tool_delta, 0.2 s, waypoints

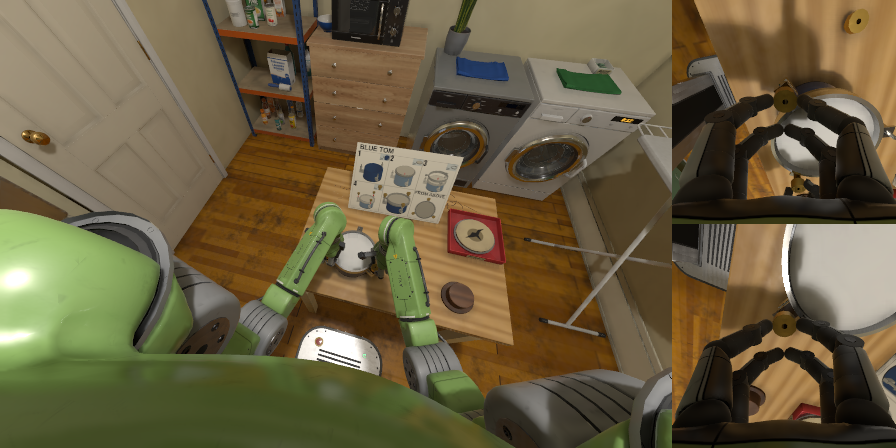R 157 762 278, 0 100 0, -16 0 99, 25, tips 18 -20 146, 18 21 147, -18 8 143, -18 -8 143. L -17 762 318, 0 100 0, 44 0 90, 25, tips 19 21 147, 18 -19 147, -18 -7 143, -18 8 142. Base. Camera 1635, 0 86 51, 100 0 0

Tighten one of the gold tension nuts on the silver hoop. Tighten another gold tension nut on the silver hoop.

R495500482500500500507t500494500i500505499m500508501r500492501 L501502483500500500506t499504500i500496500m500493501r500507501 B500500500
